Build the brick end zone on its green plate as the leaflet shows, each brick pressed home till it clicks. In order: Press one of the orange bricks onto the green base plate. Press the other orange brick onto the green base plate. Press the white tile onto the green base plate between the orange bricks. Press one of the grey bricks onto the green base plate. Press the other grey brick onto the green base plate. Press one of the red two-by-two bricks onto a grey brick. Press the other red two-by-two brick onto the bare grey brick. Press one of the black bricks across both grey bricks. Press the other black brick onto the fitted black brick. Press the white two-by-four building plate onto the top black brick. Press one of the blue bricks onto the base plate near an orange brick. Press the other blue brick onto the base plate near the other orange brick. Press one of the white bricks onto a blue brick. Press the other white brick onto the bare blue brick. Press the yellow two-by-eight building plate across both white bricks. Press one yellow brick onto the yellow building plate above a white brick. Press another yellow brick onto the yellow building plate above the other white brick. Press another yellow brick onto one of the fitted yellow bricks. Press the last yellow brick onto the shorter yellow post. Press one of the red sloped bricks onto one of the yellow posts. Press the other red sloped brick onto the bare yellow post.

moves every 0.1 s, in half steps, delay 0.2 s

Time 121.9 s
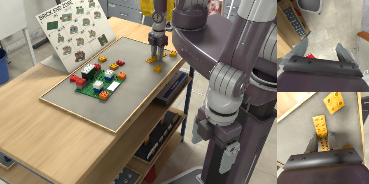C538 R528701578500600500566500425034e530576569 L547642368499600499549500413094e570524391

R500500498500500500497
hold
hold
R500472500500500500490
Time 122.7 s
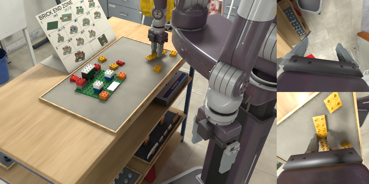C538 R527695577500600500566500425031e529569569 L547642368499600499549500413094e570524391

R414476416498484500500
R414484414498482500500
R414488416498480502500
R414490414498480502500
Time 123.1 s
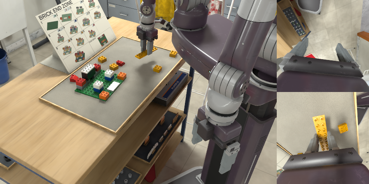C538 R511686563501600501572500431031e515560554 L547643368500600499549500413094e570524391

R412494414498480502500
R412498416498480502500
R416500418498482502500
R429502429498486502500
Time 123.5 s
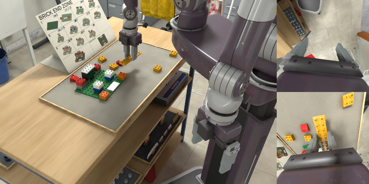C538 R492683544501600501582500442031e498558538 L547642368499600499549500413094e570524391

R442506442498488502500
R447506450498490502500
R457506461498492502500
R472508472
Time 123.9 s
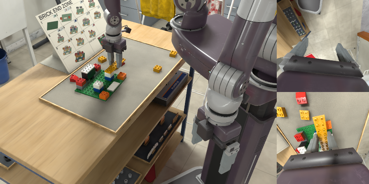C538 R476683529501600501588500452031e483557525 L547643368499600499549500413094e570524391

R481510483500498500500
R485508487500498500500
R483506485
R481508485498498500500
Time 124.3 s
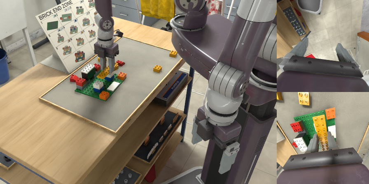C538 R468684522500600501590500456031e477559519 L547643368499600499549500413094e570524391

R485514487498496500500
R489518491
R494512496
hold
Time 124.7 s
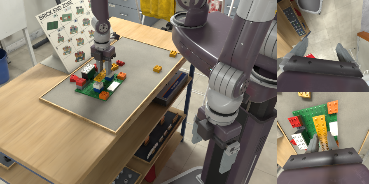C538 R465686519500600501590500457031e474561516 L547642368500600500549500413094e568523389

hold
R502502500
hold
R502502500500500500500
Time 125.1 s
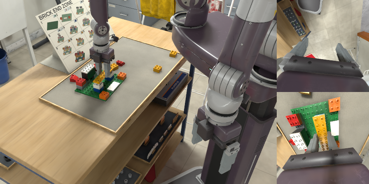C538 R464687518500600500591501458031e473562516 L547643368500600499549500413094e568523389

R502502500
R502506500
R502510498
R500510498
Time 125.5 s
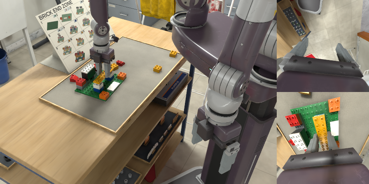C538 R464688518500600500591500458031e473563516 L547643368500600499549500413094e568523389

R498512498
R500516498
R502524498
R502530500
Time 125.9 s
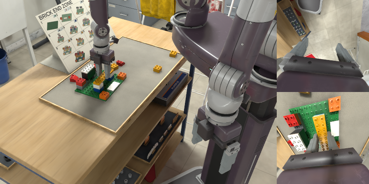C538 R464689518500600500591500458031e473564516 L547642368499600499549500413094e568523389

R502528500
R502526498
R502516500
R502504500
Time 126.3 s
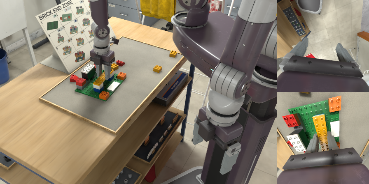C538 R464690518499600500591501458031e473565516 L548643367499600500549500413094e568523389

R502502498
hold
hold
R502500500
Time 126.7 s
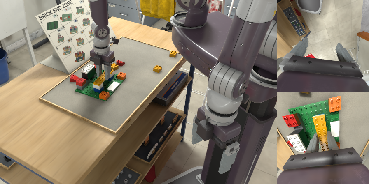C538 R464690518499600500590501457031e474565516 L547643368500600499549500413094e568523389

hold
hold
R502502500500500500515
hold
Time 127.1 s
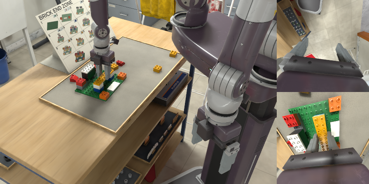C538 R464690518500600500591501458031e474565516 L547642368500600499549500413094e568523389

hold
hold
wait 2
R500482506500502500500
R503464512
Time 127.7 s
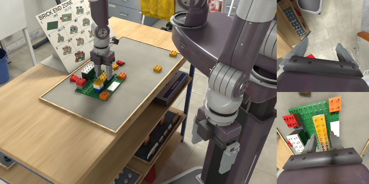C538 R464690518500600500591500458046e474565516 L547642368500600499549500413094e568523389

R512468535500508498500
R519484570500516498500
R526500592498524500500
R527512600498530500500
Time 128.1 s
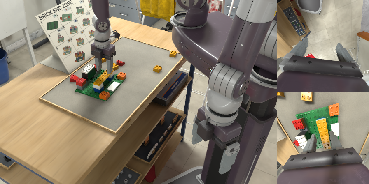C538 R466684524500600501588501453046e475559518 L547643367500600500549500413094e568523389

R523522596498528498500
R516530583498522498500
R512536563498516500500
R507534543500510502500
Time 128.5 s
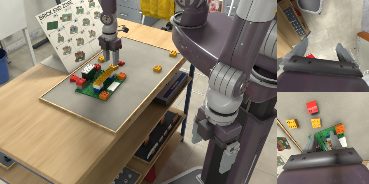C538 R472687544500600501577500437046e481562536 L547642368499600500549500413094e568523389

R506526525
hold
hold
hold
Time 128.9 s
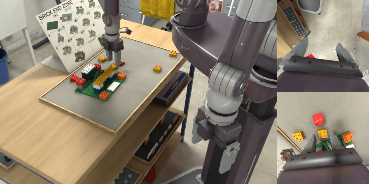C538 R473694552500600500573500432046e484569544 L547642368499600499549500413094e568523389

hold
R500512500
R500522498
R502526498
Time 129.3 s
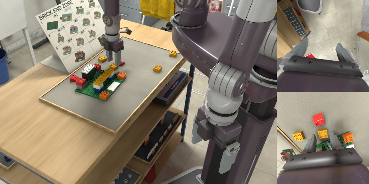C538 R473694552500600500573500432046e484569544 L547642368500600499549500413094e568523389

R502524498500500500497
R502518500
R500510500500500500497
hold
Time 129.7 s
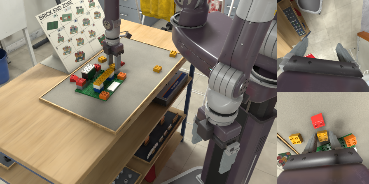C538 R473699552500600500573500432043e483574545 L547642368500600499549500413094e568523389

R502502498500500500497
hold
R500500500500500500497
hold
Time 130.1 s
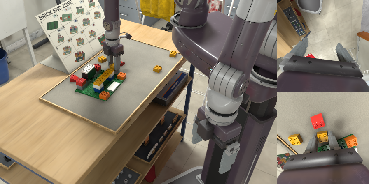C538 R473700552500600500573500432036e483575545 L547642368500600499549500413094e568523389

R502502500500500500497
R502502500
R502502500500500500497
R500496498500500500490
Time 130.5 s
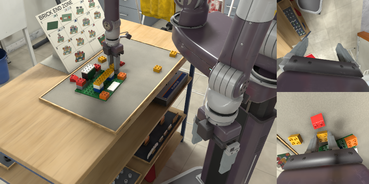C538 R473700552500600500573500432031e483575545 L547642368500600499549500413094e568523389

R499474492500504500490
R495448480500512500490
R487428455500528500500
R481424432500546500500
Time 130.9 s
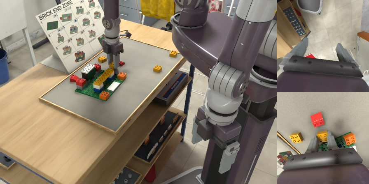C538 R473695551500600500571500430030e483572544 L547642368500600499549500413094e568523389

R478450420500562498500
R476478418500570498500
R478494420500574500500
R480498420500574500500
